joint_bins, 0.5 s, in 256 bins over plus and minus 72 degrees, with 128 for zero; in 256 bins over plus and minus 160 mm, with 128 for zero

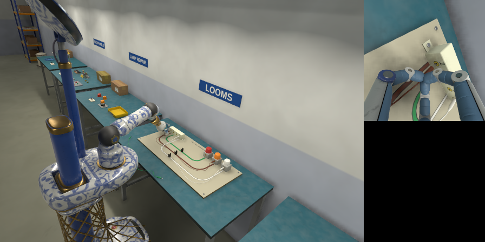R joints -12 78 39 69 -110 43 161, 700 316 39, 66 2 -75, 40 -85 33, 0, tips 0 -9 134, 4 3 131, -8 6 133. Torso joints 593. Base. Camera -325 -1015 1022, 59 66 -46, 77 -64 6

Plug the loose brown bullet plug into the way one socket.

127 130 128 123 130 127 124 0 128 128 128 128 128 128 128 128 128 128 128 128 128
